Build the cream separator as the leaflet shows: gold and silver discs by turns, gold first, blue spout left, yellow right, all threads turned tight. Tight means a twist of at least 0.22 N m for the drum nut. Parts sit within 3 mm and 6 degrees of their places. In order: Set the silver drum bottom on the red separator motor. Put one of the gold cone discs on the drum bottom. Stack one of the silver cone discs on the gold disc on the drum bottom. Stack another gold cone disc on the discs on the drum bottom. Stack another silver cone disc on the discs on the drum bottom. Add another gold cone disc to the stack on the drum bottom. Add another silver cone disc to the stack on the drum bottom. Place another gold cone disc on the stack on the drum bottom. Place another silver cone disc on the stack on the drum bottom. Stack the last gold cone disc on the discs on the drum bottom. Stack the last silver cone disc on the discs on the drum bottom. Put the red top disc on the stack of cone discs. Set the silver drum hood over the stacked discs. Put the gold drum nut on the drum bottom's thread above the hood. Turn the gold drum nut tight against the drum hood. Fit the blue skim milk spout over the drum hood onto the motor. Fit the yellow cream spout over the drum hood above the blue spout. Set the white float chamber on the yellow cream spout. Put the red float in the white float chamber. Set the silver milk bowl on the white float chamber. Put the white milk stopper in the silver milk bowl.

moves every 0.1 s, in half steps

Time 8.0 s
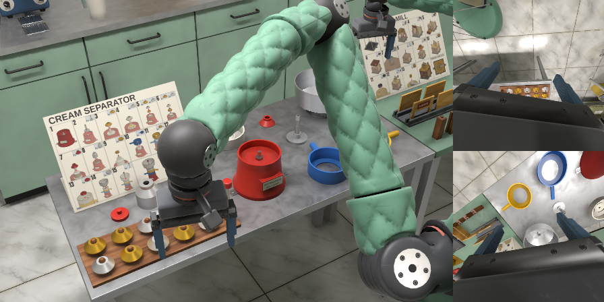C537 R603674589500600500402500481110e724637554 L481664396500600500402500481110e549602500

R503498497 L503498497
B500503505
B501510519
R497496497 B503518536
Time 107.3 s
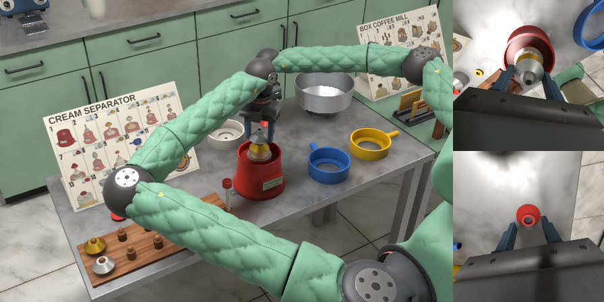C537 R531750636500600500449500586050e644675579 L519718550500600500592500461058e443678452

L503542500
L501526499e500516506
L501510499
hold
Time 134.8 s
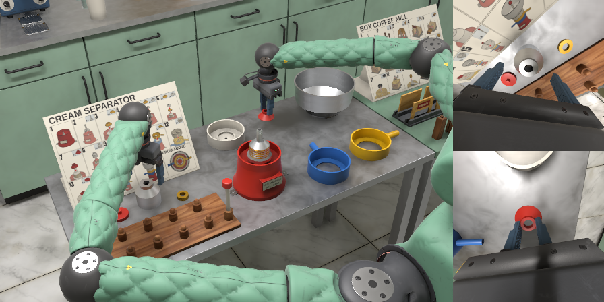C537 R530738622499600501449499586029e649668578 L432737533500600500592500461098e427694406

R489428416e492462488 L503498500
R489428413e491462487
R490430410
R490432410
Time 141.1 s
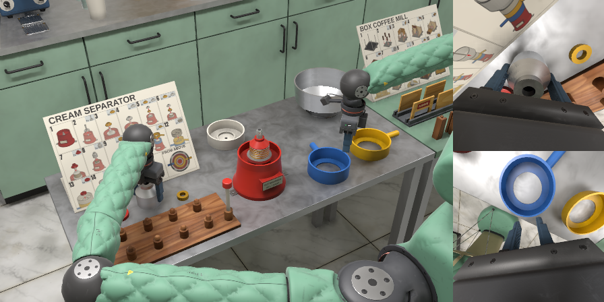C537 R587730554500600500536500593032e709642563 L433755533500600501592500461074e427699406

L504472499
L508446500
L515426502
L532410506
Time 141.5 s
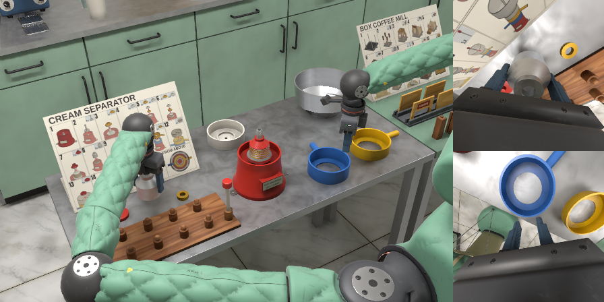C537 R586730554500600500536500593032e709642563 L434743533500600501592500461074e427697406

L549402510
L566406511e508466542
L576414513e509466543
L584424516e510470547
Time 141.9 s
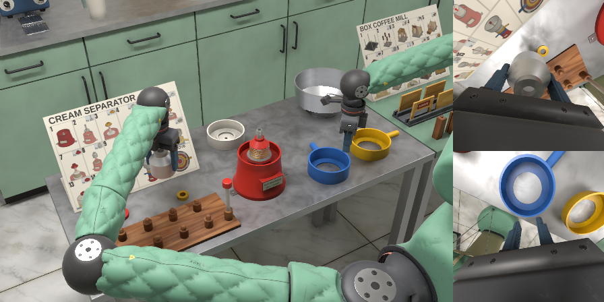C537 R587730554500600500536500593032e709642563 L448725536500600501592500460074e428690411

L588432518
L594436518
L598442517
L600444518
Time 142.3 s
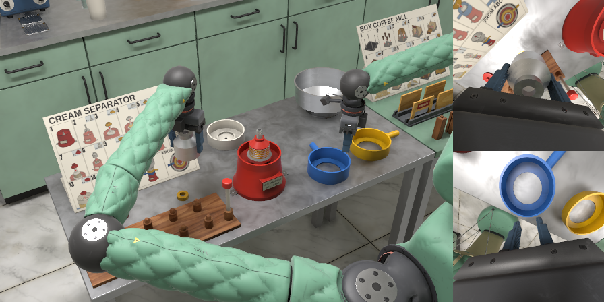C537 R586730554500600500536500593032e709642563 L468713540500600501592500461074e430684420

L602448519e520472565
L604452520e522470564
L602454519
R501498499 L605458519
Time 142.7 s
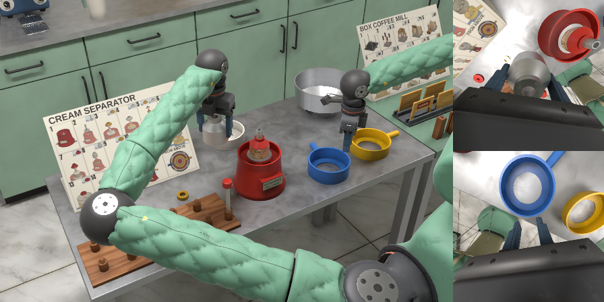C537 R587730554500600500536500593032e709642563 L489704544500600501592500461074e435677431

L605460519
L607466520
L604474520e537478574
L591490515e532484563
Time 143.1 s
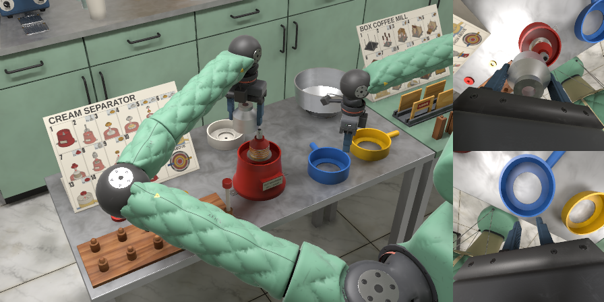C537 R587730554500600500536500593032e709642563 L511698549500600501592500460074e441672445

L572504511e526494550
L544514507
L520516501
L504510499
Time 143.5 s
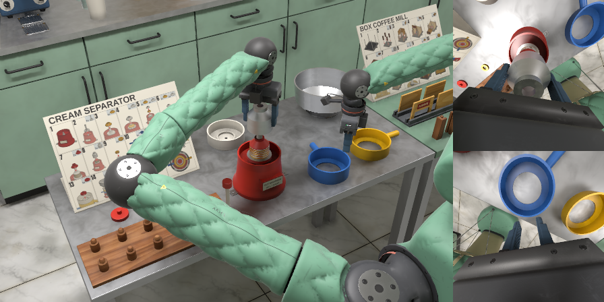C537 R587730554500600500536500593032e709642563 L519701550500600501592500461074e444671451

L500502497
hold
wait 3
L497498497
hold
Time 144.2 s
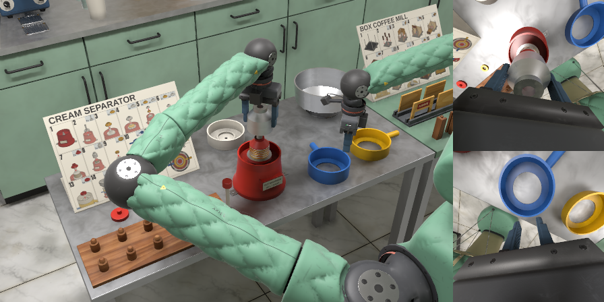C537 R587730554500600500536500593032e709642563 L519702550500600501592500460074e444671451

hold
hold
L500506497
L500518497
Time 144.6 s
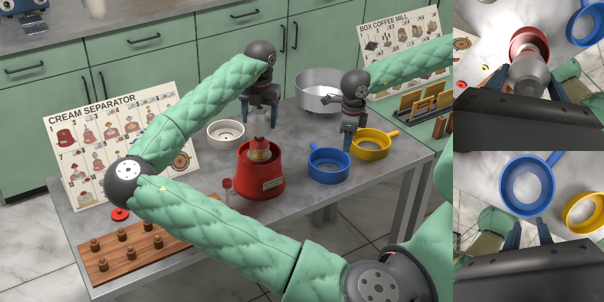C537 R587730554500600500536500593032e709642563 L519703550500600501592500460074e444672451

L500534497
L500548497
L500556497
L500554497
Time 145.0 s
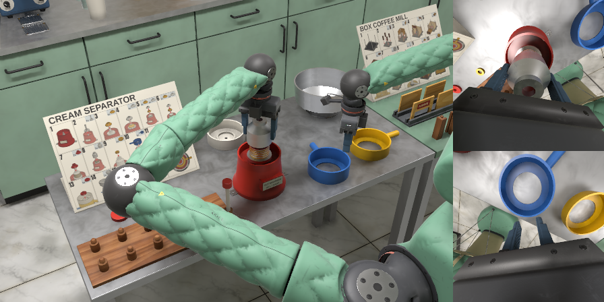C537 R587730554500600500536500593032e709642563 L519714550500600501592500460074e443677451

L500542497
L501528499
L501526499
L500528497
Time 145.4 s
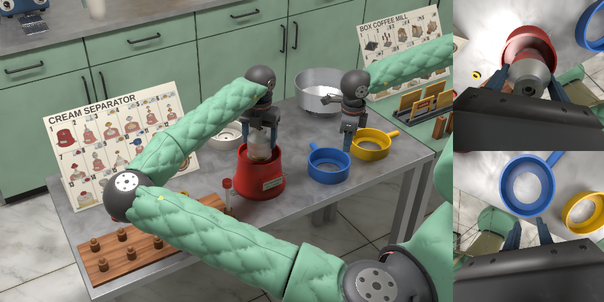C537 R587730554500600500536500593032e709642563 L519722550500600501592500460074e442681451

L500524497
L500516497
hold
hold
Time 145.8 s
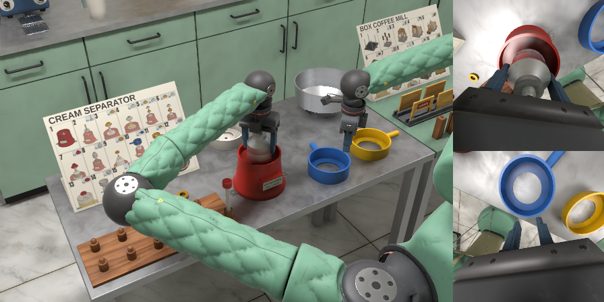C537 R587730554500600500536500593032e709642563 L519725550500600501592500461074e441683451

hold
L501498499500500500513
hold
hold
hold
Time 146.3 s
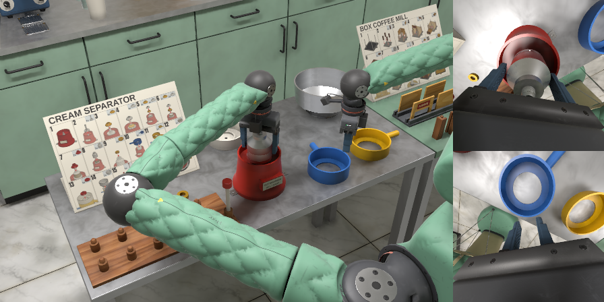C537 R587730554500600500536500593032e709642563 L519725550500600501592500461087e441683451

hold
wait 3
L500486497e503492503
L500470497e504486504
L497444497500498500500
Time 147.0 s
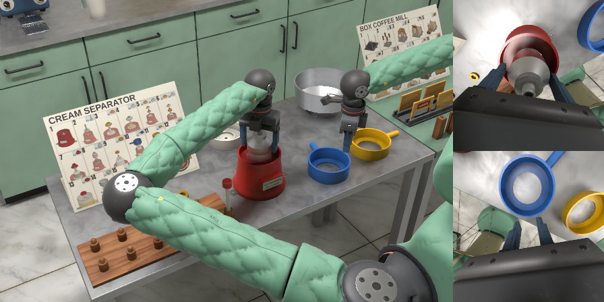C537 R587730554500600500536500593032e709642563 L519723550500600501592500461087e442681451

L492422497
L478412493500496500500
L460414488500494500468
L436436482500492500500
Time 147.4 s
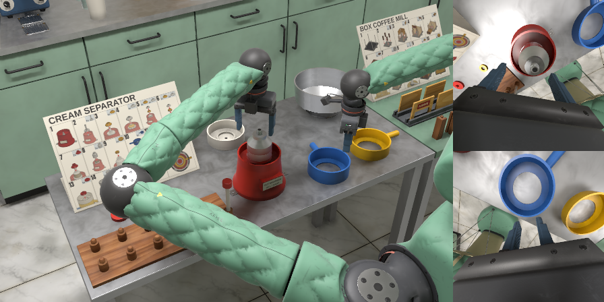C537 R587730554500600500536500593032e709642563 L514706549500600501593500463084e441675448

L416470478500490500500e480498454
L404506476500490500500
L395530476500490500500
L398550476499490501500
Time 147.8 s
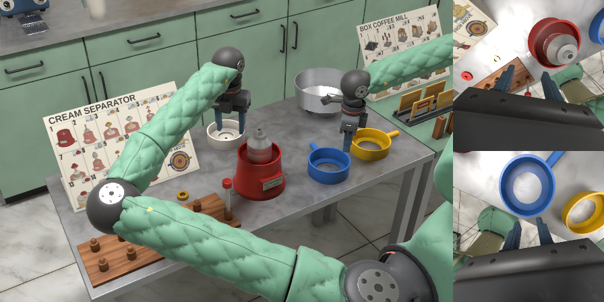C537 R587730554500600500536500593032e709642563 L495706545501600501595500470055e436677435

L404556476500488503500
L411564478501488501500
L415570480500488500500e483536454
L420578480500490500500
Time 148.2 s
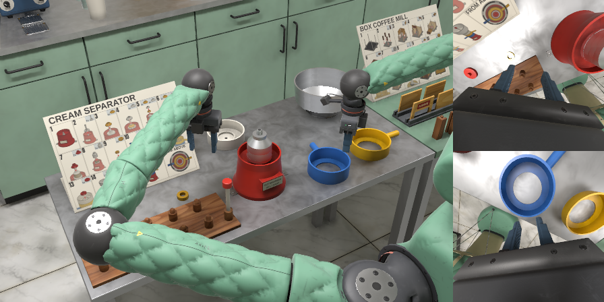C537 R587730554500600500536500593032e709642563 L475720540500600501598500478055e431684423

L429582483500490500500
L439590485501490501500
L448596487500490503500
L468588491499492501500
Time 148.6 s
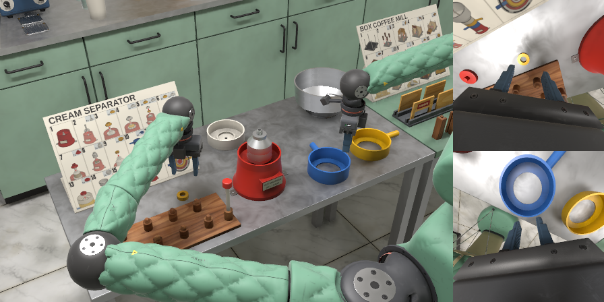C537 R586730554500600500536500593032e709642563 L461739537500600500599500485055e429693415

L482580495500492500500e499532501
L495558497e500518503
Re491510505 L499534499501496501500e501514507
L501512499
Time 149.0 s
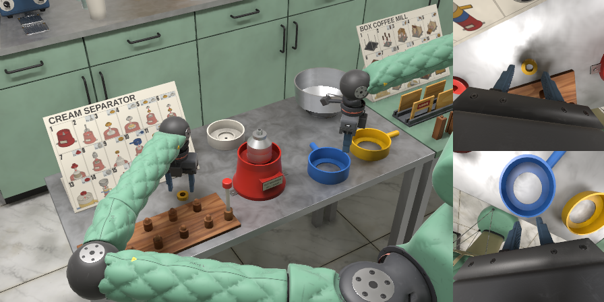C537 R586730554500600500536500593032e709643563 L458753537500600500599500489055e428697413

hold
hold
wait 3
L504496502
hold
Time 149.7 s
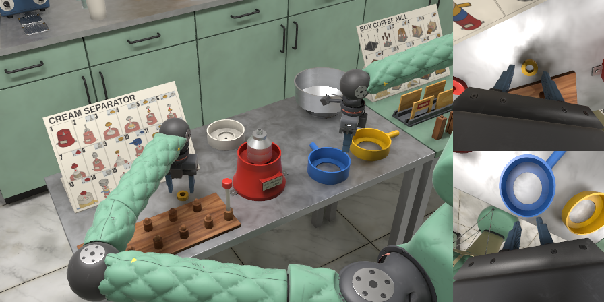C537 R586730554500600500536500593032e709642563 L458753537500600500599500490055e428698413

hold
hold
L503502497
L506510497
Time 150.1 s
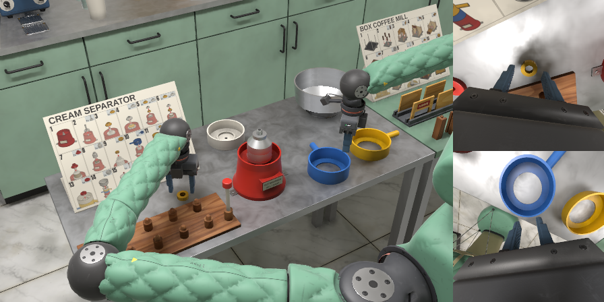C537 R586730554500600500536500593032e709642563 L458754537500600500599500490055e428698413

L504518499
L503522500500502500500
L501520499
L503512497
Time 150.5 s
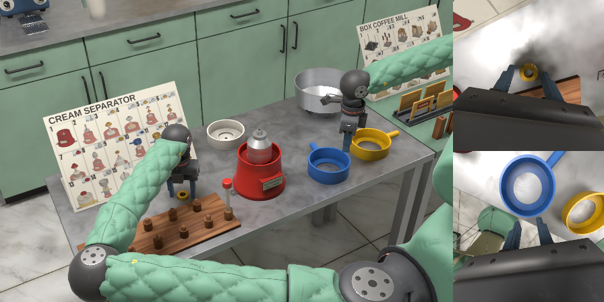C537 R586730554500600500536500593032e709642563 L458759537500600500599500489055e428700414

hold
L503498500
L503496500500500500460
L501496499500500500460
L501496499500500500460
